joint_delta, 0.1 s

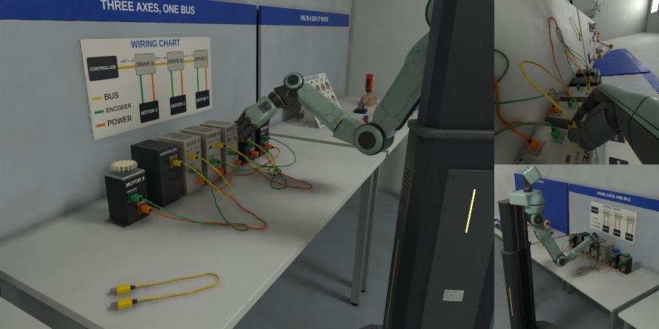R joints -52 21 99 43 -85 -104, 339 573 156, 32 60 -73, -89 46 0, 2, tips 20 41 148, 22 70 150, 9 54 76, -14 52 68. Torso joints 674. Base. Camera -1031 438 521, 94 8 -32, 9 -100 0

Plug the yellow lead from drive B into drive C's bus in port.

R499511468507509481498t503511497i501490497m500500499r500500500 B500500500
